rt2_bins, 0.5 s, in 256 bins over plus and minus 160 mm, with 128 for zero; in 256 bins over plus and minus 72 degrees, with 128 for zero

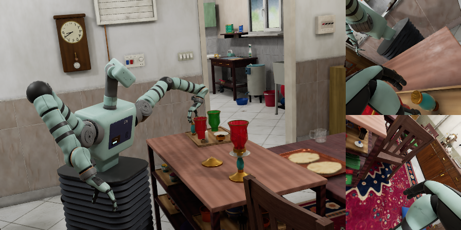R 353 -435 84, -9 1 -100, 100 1 -9, 81, tips 13 -10 103, 18 89 104, 3 90 105. L 203 672 110, 0 -1 -100, 20 98 -1, 50, tips 12 -8 104, 18 -71 105, 4 -71 105. Base. Camera 1194 -1358 683, -48 85 -23, 88 47 -9

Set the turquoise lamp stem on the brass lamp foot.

0 128 128 128 128 128 128 0 128 128 128 128 128 128 128 128 128 124 128 91 128 128 128 94 128 128 128 128 128 128 128 128 128 128 128 128
